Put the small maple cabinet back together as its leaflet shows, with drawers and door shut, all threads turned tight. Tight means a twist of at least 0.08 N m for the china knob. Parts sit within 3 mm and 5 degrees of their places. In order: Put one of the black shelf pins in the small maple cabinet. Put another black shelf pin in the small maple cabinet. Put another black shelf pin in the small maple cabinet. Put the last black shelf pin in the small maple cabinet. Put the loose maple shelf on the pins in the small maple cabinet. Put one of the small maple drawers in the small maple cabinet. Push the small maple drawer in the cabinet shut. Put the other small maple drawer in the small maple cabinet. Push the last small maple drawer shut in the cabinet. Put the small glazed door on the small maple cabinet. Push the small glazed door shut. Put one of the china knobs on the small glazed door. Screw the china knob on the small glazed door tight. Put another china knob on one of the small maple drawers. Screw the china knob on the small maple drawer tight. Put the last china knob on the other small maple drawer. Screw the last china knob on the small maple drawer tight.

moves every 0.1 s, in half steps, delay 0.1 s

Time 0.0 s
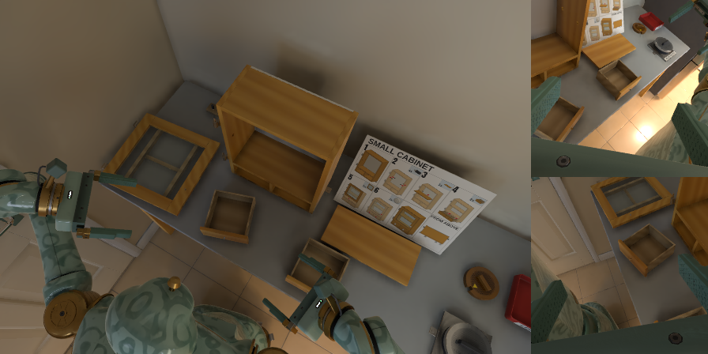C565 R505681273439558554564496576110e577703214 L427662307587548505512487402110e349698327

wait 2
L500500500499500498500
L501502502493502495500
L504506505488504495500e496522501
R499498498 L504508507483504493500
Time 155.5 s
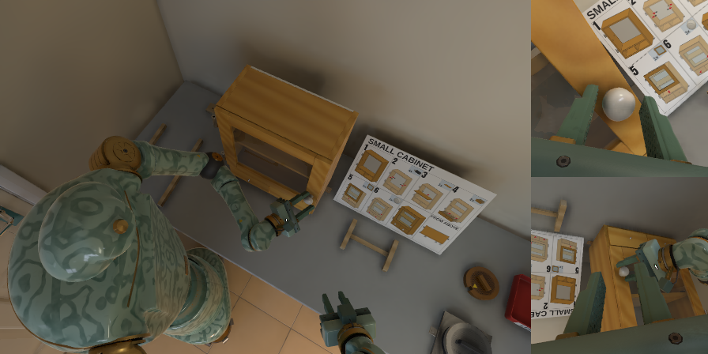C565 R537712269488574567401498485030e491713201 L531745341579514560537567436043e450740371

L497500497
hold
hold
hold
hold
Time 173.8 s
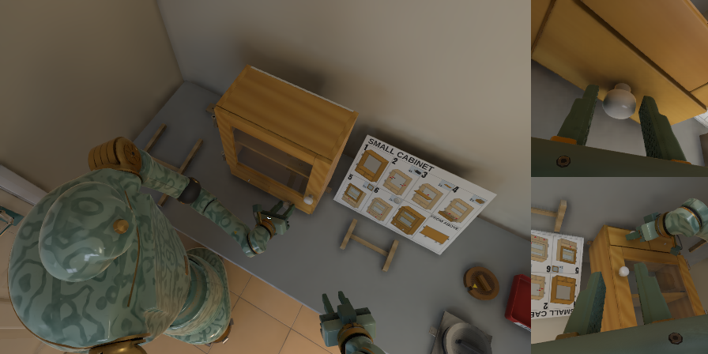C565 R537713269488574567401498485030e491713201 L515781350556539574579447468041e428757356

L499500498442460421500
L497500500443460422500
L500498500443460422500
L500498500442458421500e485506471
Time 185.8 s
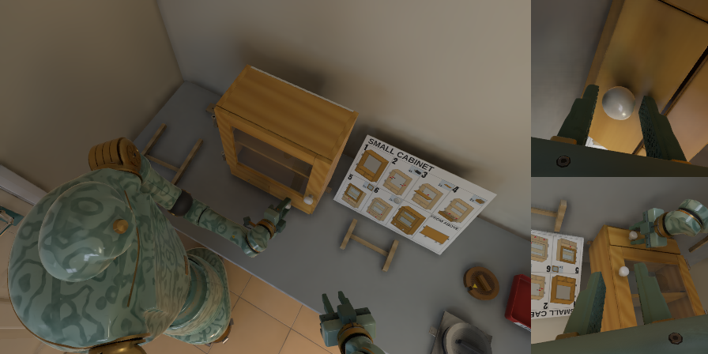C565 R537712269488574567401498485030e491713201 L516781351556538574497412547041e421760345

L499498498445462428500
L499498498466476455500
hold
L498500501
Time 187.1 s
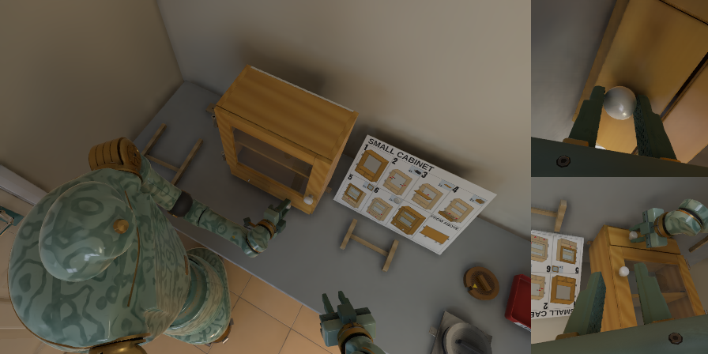C565 R537713269488574567401498485030e491713201 L516781351555538574512409539030e422760346

L501498502560542578500
L500498503560542578500
L500498503561542579500
L501498502563542578500
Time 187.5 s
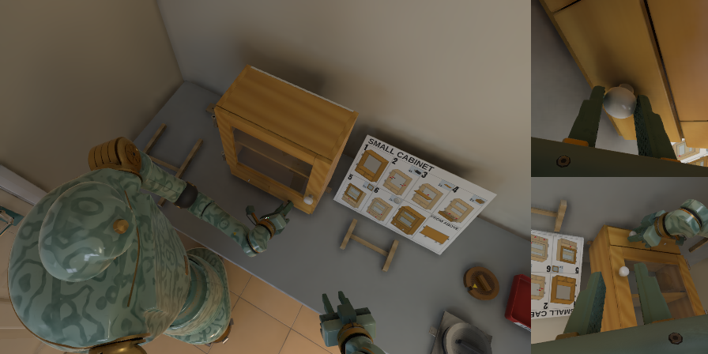C565 R537712269488574567401498485030e491713201 L516781351555539573567427488030e426758353

L501498502561542579500
L500498500560544581500
L500498500558542579500e527482535
L500498500560542578500
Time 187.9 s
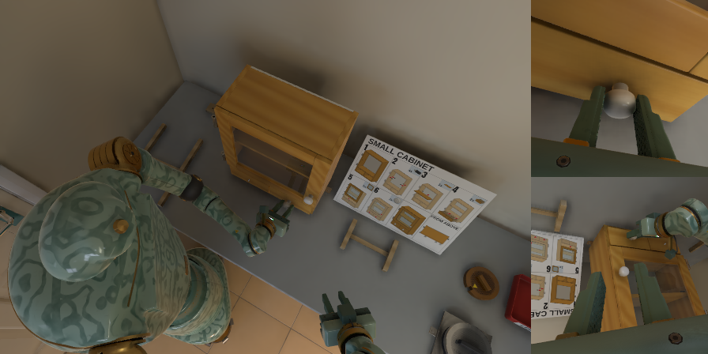C565 R537713269488574567401498485030e491713201 L516781351555539574582492443030e431756359

L501498502558542576500
L502498499558544579500
L502498499557542581500
L502500499557542581500
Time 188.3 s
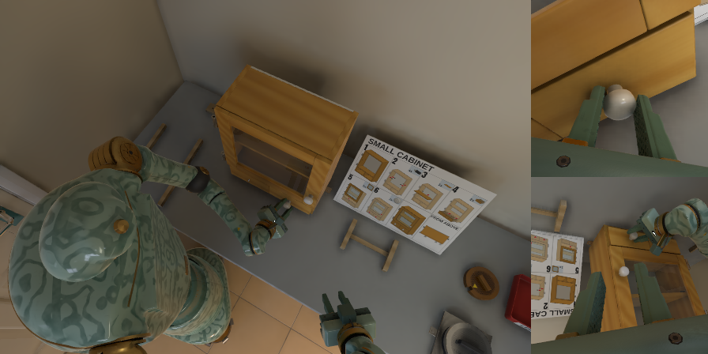C565 R537713269488574567401498485030e491713201 L516781350556538574545561435030e437751364

L500500500557542581500
L500498500558542579500
L500498500558542579500e533468516
L500498500560540578500
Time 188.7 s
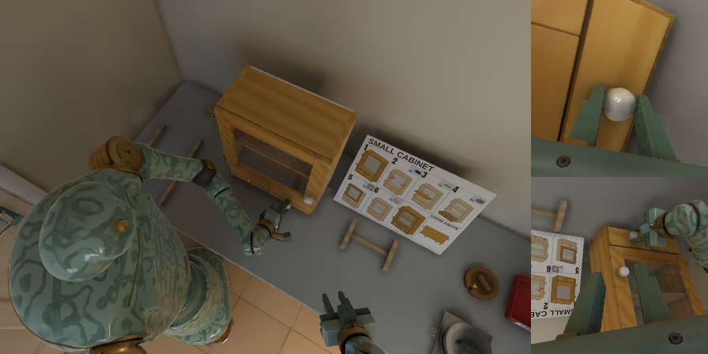C565 R537713269488574567401498485030e491713201 L516782350556539573479592467030e443746368

L500496500560542578500
L500496500556540573500
L500498500534524545500
L501498502513508515500
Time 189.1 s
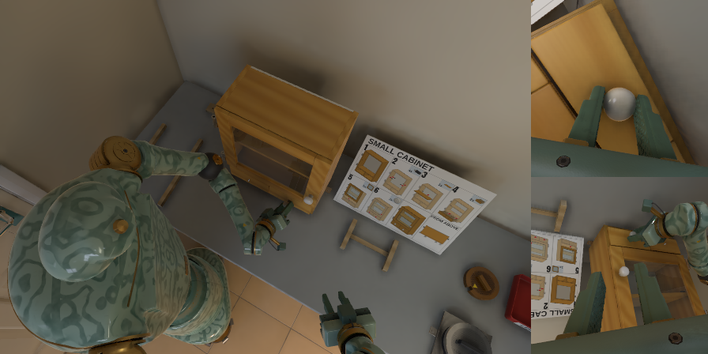C565 R537713269488574567401498485030e491713201 L516782350556539573428567519030e449740371

hold
hold
L500498500475484466512
L500498500451466431500
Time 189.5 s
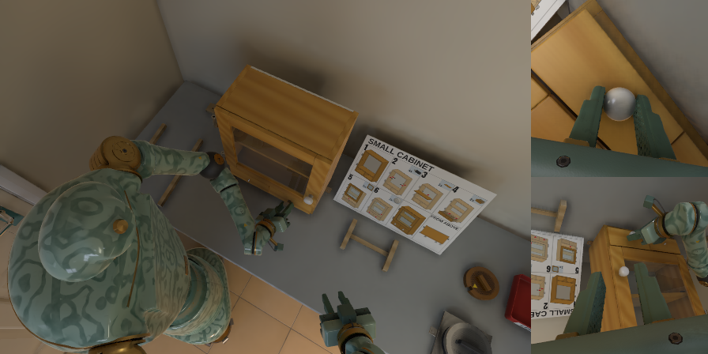C565 R537713269488574567401498485030e491713201 L516782350556539573424560526029e450739371

L497500500442460421500
L499498498440460419500
L499498498442460421500
L500500500442460421500
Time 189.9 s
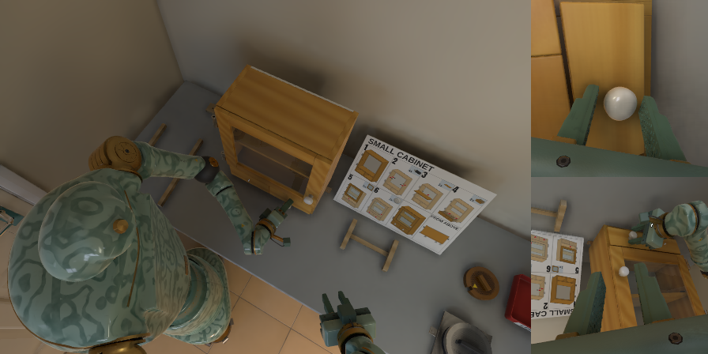C565 R537713269488574567401498485030e491713201 L516781350556539573468592476041e444745369

L498500501442460421500
L498500501443460422500
L497500500443458422500e479518481
L500498500442458421500
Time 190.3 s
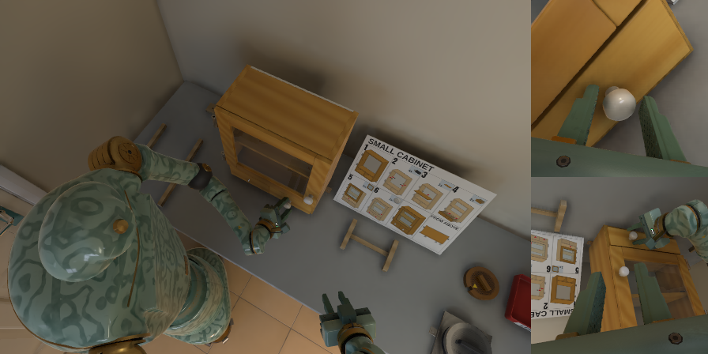C565 R537713269488574567401498485030e491713201 L516781350556539573533571437041e438751365

L500498500442460421500
L499500498443460422500
L497500500443460422500
L499498498443460422500
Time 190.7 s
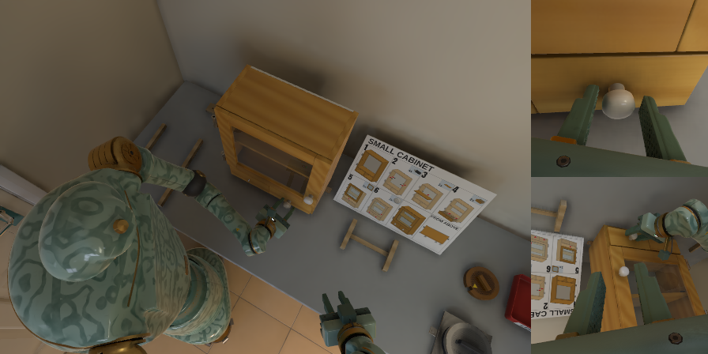C565 R537713269488574567401498485030e491713201 L516781351556539573578505438041e432754360

L500498500443460422500
L500500500443460422500
L498500501442460421500e479510476
L497498500443460422500
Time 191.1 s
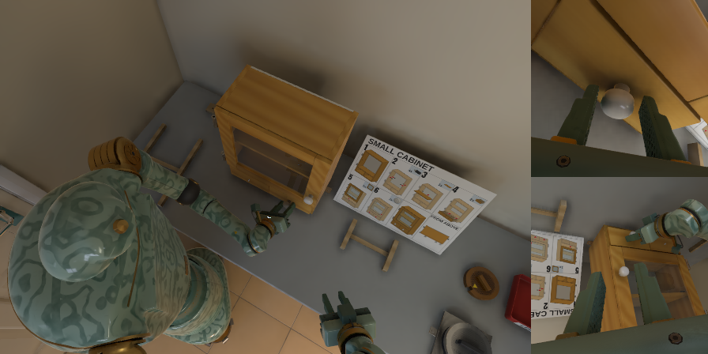C565 R537713269488574567401498485030e491713201 L516781351556539574574437477041e427758354

L499498498442458421500
L499500498443460422500
L499500498442460421500e485506473
L500498500446462425500
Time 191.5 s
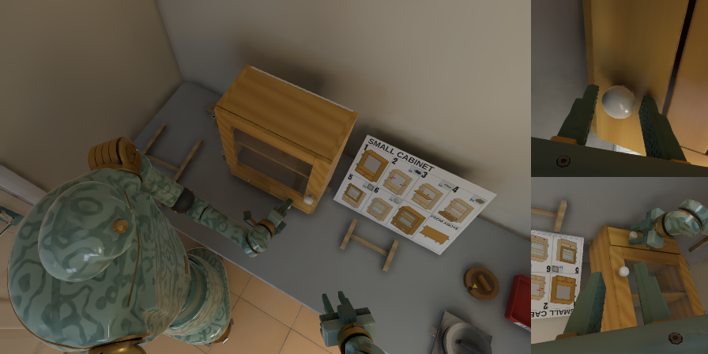C565 R537713269488574567401498485030e491713201 L516781351555538574525408529041e422760347

L498498501466476455500
L499500498488492484500
hold
hold
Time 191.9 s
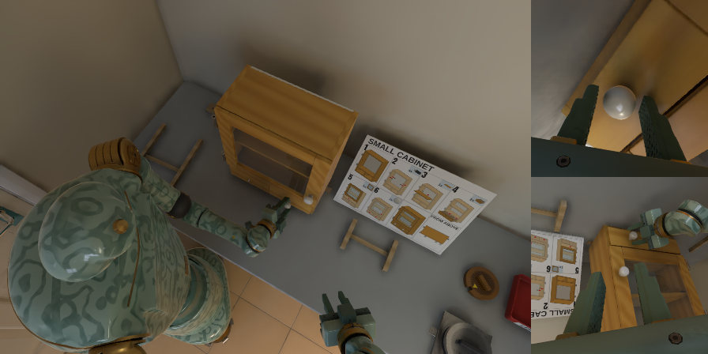C565 R537713269488574567401498485030e491713201 L516781351555538574485417554041e421760343

L498498501523518533485
L500498500548534564500
L500498500557538575500
L500498503558538576500
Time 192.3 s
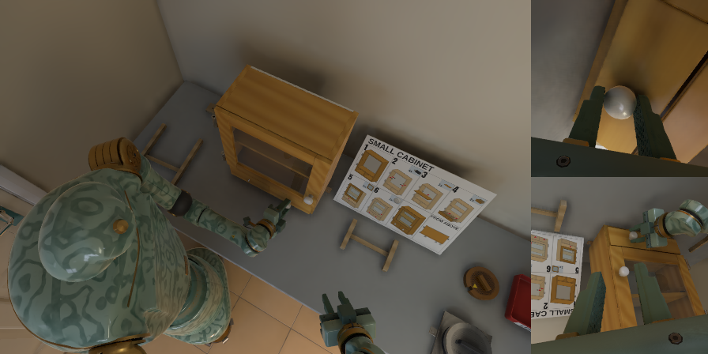C565 R537712269488574567401498485030e491713201 L516781351556538573512409539030e422760346

L501498502557540575500e523492536
L501498502557540575500
L501496502557540575500
L501498502557540575500
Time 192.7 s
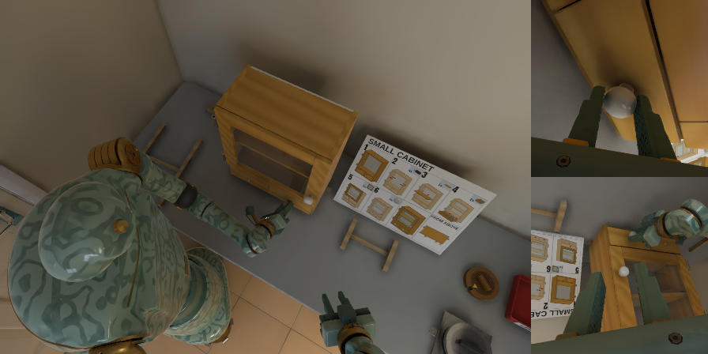C565 R537713269488574567401498485030e491713201 L516781351555539574566426489030e426758352

L500498503559542574500
L501498502557542575500
L501498502557540575500e528482532
L500498500557540575500
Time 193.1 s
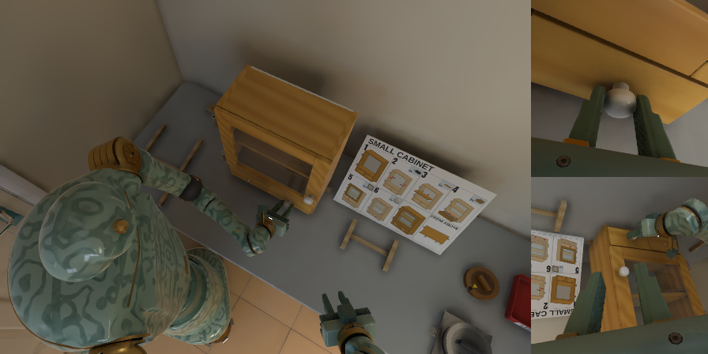C565 R537712269488574567401498485030e491713201 L516781351556539574582486445030e430756358

L500498500556542576500
L502498499556542576500
L502498499556540576500
L502500499556540576500
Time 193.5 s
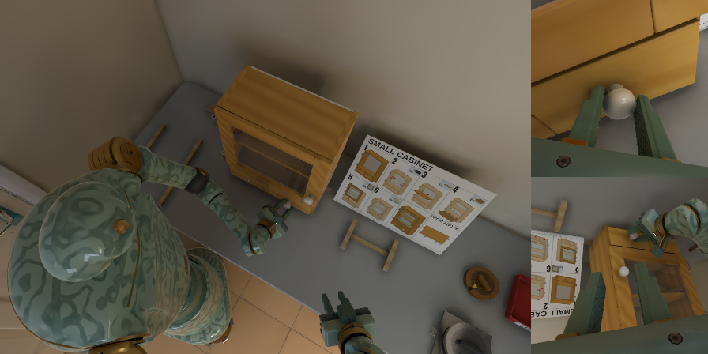C565 R537712269488574567401498485030e491713201 L516781351556538574551554433030e436752364

L502500499554540578500
L500498500554540578500e530472522
L500498500556540576500
L500500500557540578500
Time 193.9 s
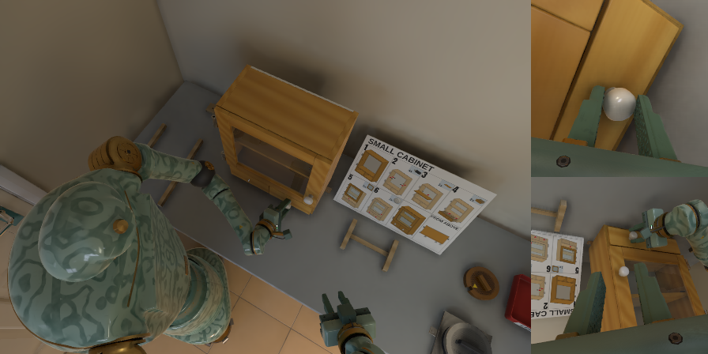C565 R536712269488574567401498485030e491713201 L516781350556539573491591459031e442747368

L500500500557540578500
L500500500555536572500
L498500501534522545500
L498500501512508516500
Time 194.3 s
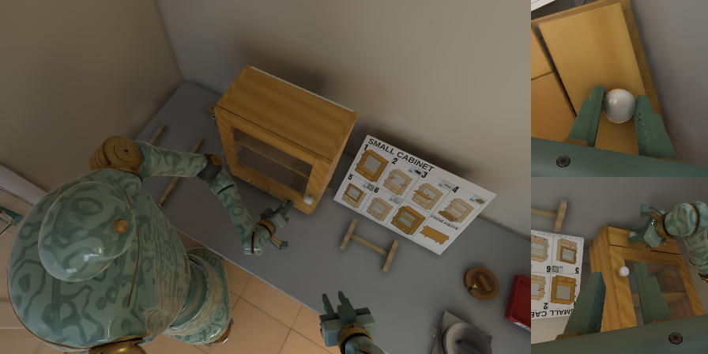C565 R537713269488574567401498485030e491713201 L516781350557538573437577508031e448742370

hold
hold
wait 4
L501502504
L504500507
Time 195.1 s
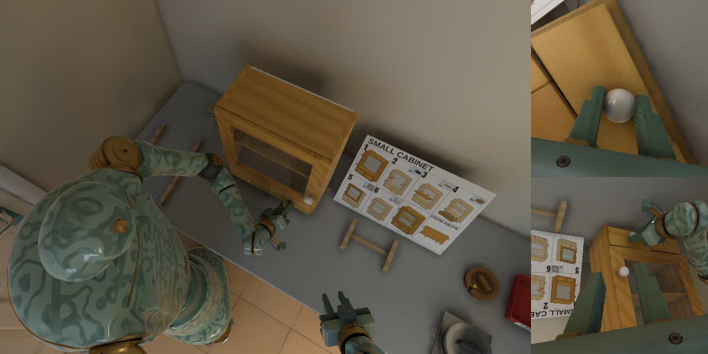C565 R537713269488574567401498485030e491713201 L516781350557538573433572514030e448741371

hold
L502498506
hold
hold
L501498504501500502513
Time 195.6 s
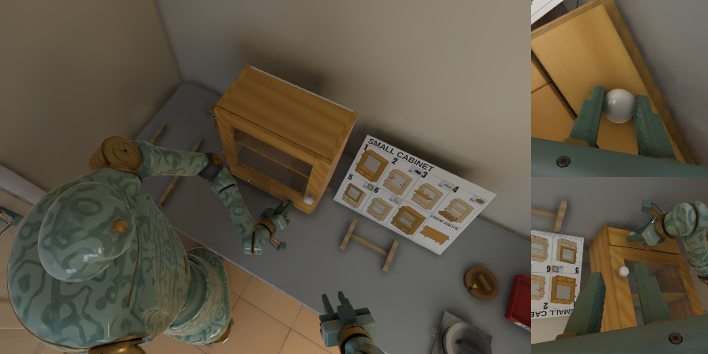C565 R536712269488574567401498485030e491713201 L516782350557539573432572514030e448741371

hold
L500498500500500500500
L499498498
L498498494
L495500491
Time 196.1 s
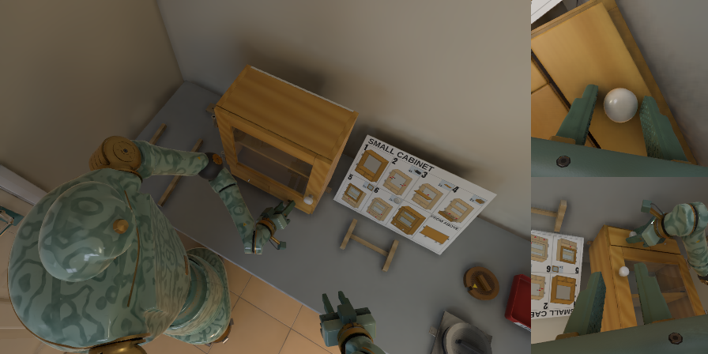C565 R537713269488574567401498485030e491713201 L516782351556539573432572514043e448741371

hold
hold
hold
L476488481497498497500
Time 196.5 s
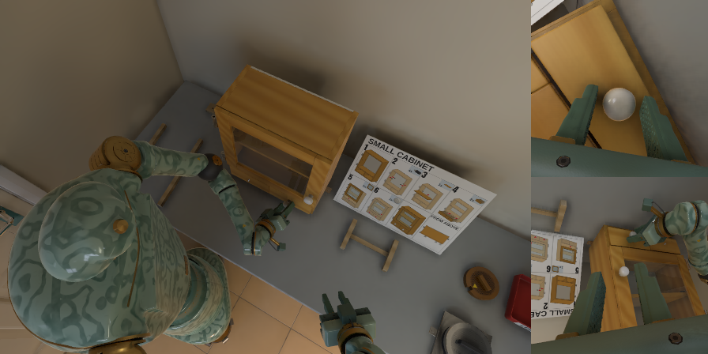C565 R537713269488574567401498485030e491713201 L516782350556539573432572514043e448741370

L450480467493496492500
L419482489479488479500
L396492521467480465500
L387498540462474459500e375548539
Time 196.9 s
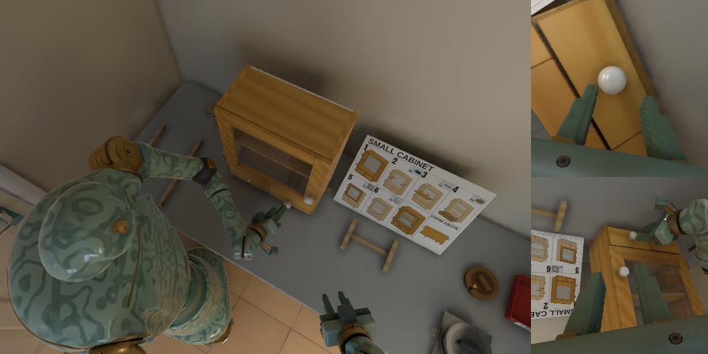C565 R537713269488573567401498485030e491713201 L505779346556541572437577505043e439748370

L386500546460472458500e366538537
L386500549462472456500e371518543
L387500550462470456500
L389500562463464461500
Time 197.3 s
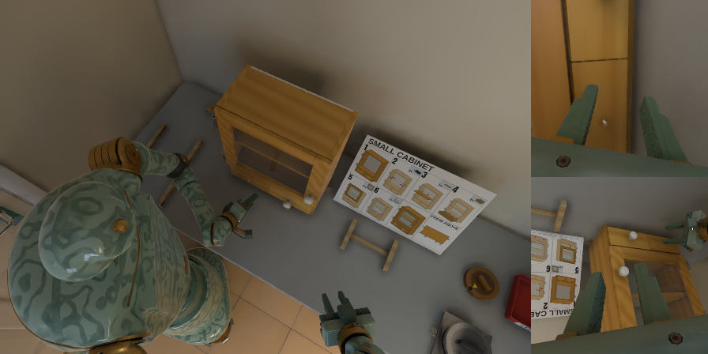C565 R537712269488573567401498485030e491713201 L481779356555546570466589469043e412755380

L396502575467456468500
L402502585471448475500
L410504592474442483500
L411504593475440487500
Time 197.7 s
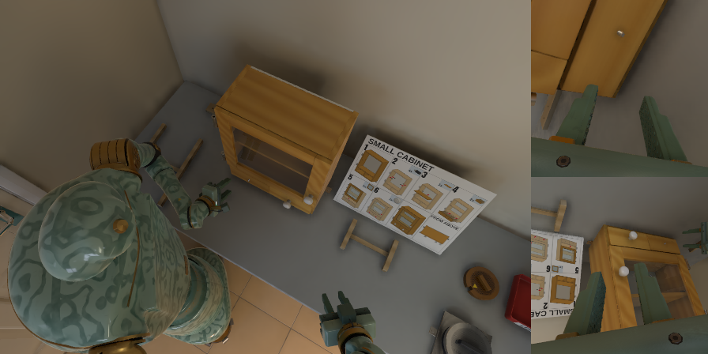C565 R536712269488573567401498485030e491713201 L458779371544552573502581441043e388751388

L411504593475440487500
L411504593477440486500
L414504590475440487500
L426504583473442487500e441458509
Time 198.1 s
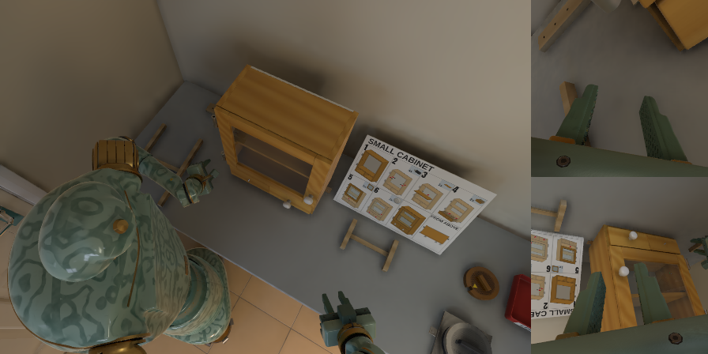C565 R537712269488573567401498485030e491713201 L439781392517564575537566435043e369744390

L442502577470444487500
L470500566467446486500
L495498555464448486500e511522482
L511496549463448487500e535536485
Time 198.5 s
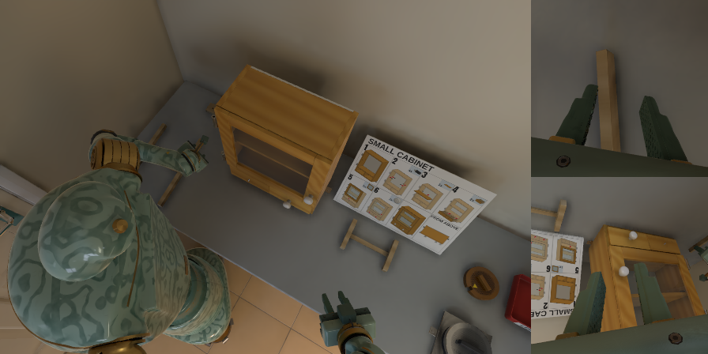C565 R536712269488574567401498485030e491713201 L427782409495579561568547444043e360738390

L521496545461450486500e550534496
L524496543460452484500e544500536
L523494541461452486500e535470562
L525492541461452486500
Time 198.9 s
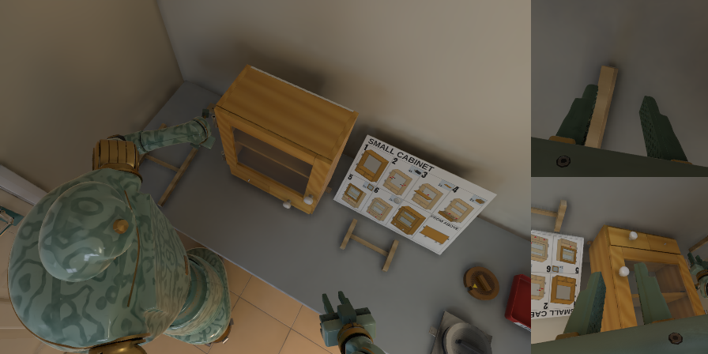C565 R537713269488574567401498485030e491713201 L431782419487594531590525464043e368742391

L530492540460452484500
L538492538463450485500
L553492539466448485500
L575494538471446485500e570492529
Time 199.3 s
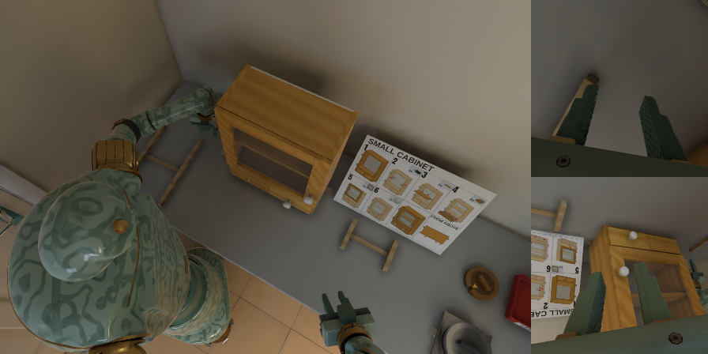C565 R536712269488574567401498485030e491713201 L438781428492600497600508495043e377736402

L595494536475444487500e588498522
L608496533480442489500e597498514
L617496531482440489500e600498506
L613496524484442488500e594498498
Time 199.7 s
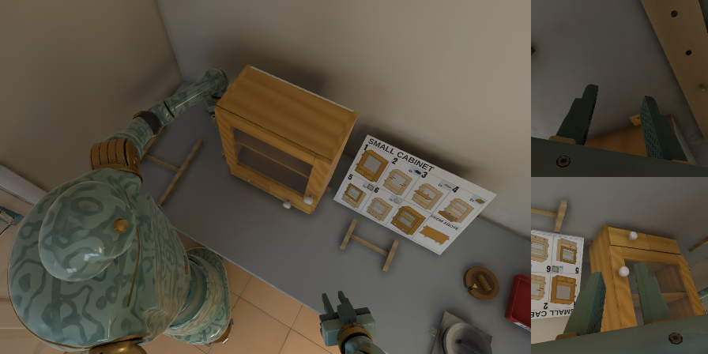C565 R537712269488574567401498485030e491713201 L458780436507597477593502537043e395734408

L605496514485446489500e581498493
L588498503486452491500e562500489
L570498492491460492500
L555498490492470494500
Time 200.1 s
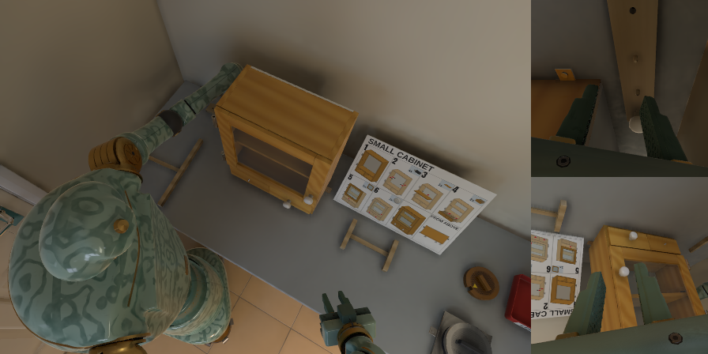C565 R537713269488574567401498485030e491713201 L480779440525592471571503570043e413733407

L539500493496480495500
L520500496497488497500
hold
L499500498
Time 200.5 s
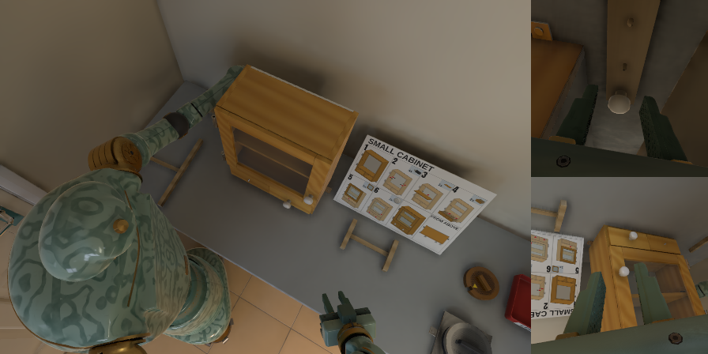C565 R537713269488574567401498485030e491713201 L489779438533590472558505581043e418734406

L499500498
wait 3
L499498498
hold
hold
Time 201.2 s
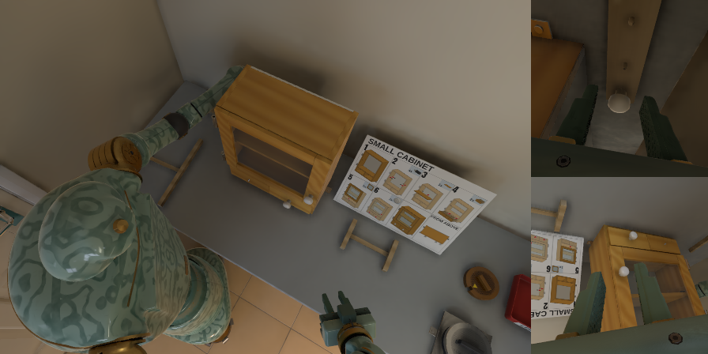C565 R537713269488574567401498485030e491713201 L489779438533590472558504581043e417734406

L516504491
L531510484
L538514480
L537516481
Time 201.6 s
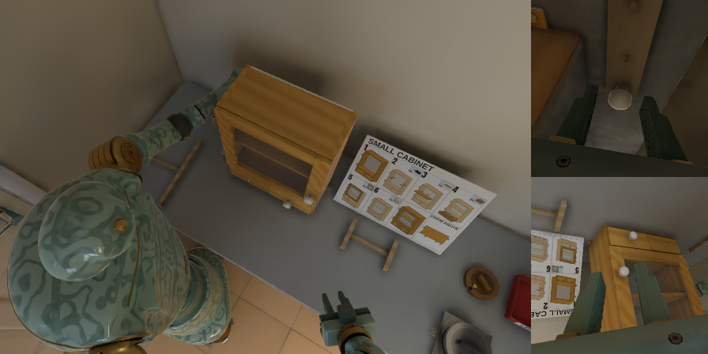C565 R537713269488574567401498485030e491713201 L494780435533590472558504581043e420734405

L534522481
L531528484
L525530486
L516526491
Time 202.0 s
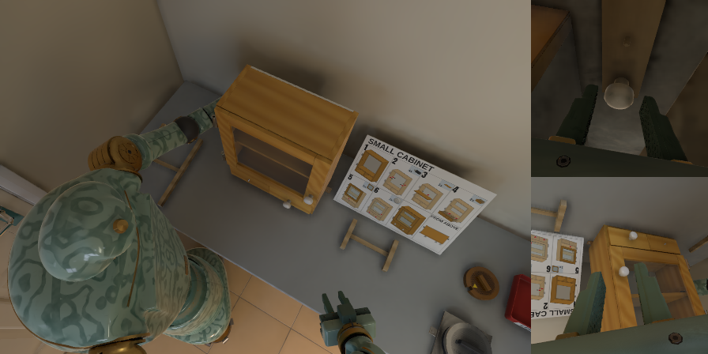C565 R537713269488574567401498485030e491713201 L501786431533590471558504581043e427734402

L506516495
hold
hold
L500498500
L500498500501500502460
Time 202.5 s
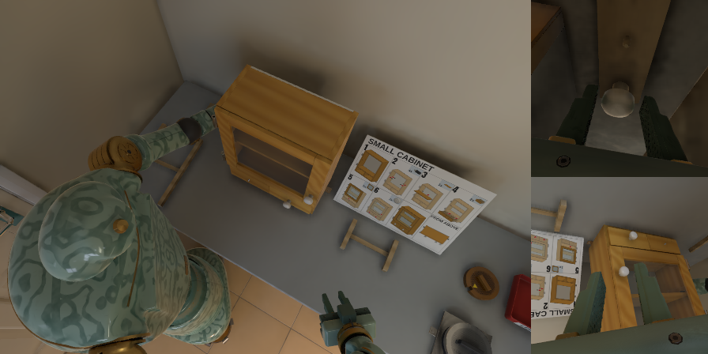C565 R537712269488574567401498485030e491713201 L503789430533590472558504581043e429734400

L500498500501502502460
L500498500500500500463
hold
hold
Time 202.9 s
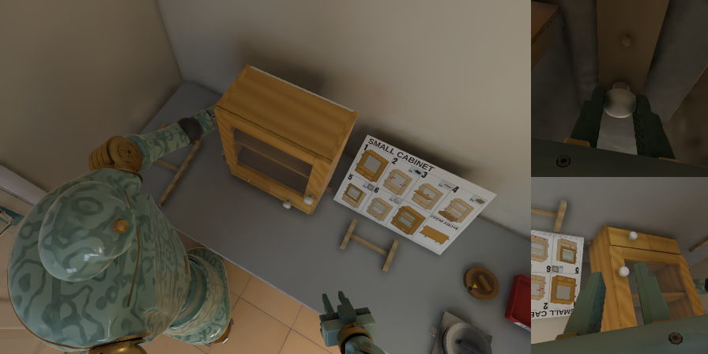C565 R537713269488574567401498485030e491713201 L503789430533590472558504581028e429734400

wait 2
L499492498
L499484498
L498474501
L497468503
